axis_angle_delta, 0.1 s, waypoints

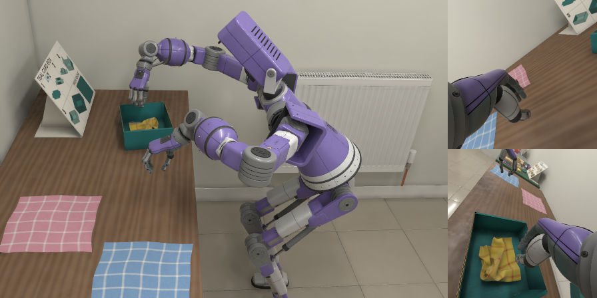R 605 -265 135, -1 0 -100, 40 92 0, 10, tips 15 35 124, 21 60 125, 4 60 125, -13 61 122. L 533 195 132, 14 0 -99, -99 0 -14, 27, tips 15 -26 124, 21 -68 125, 4 -68 126, -13 -68 121. Base. Camera 491 1516 1051, -11 -84 -54, -99 10 6

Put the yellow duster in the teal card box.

right position: 0.2 2.0 0.0; rotation: -0.05 0.03 -1.00 14.8; gripper: 1.3; thumb: 0.0 -0.2 0.0; index: 0.0 0.1 0.0; middle: 0.0 0.0 0.0; ring: 0.0 0.0 0.0
left position: 0.1 -0.1 0.0; gripper: 2.6; thumb: 0.0 0.0 0.0; index: 0.0 0.0 0.0; middle: 0.0 0.0 0.0; ring: 0.0 0.0 0.0
base: 0.0 0.1 0.0
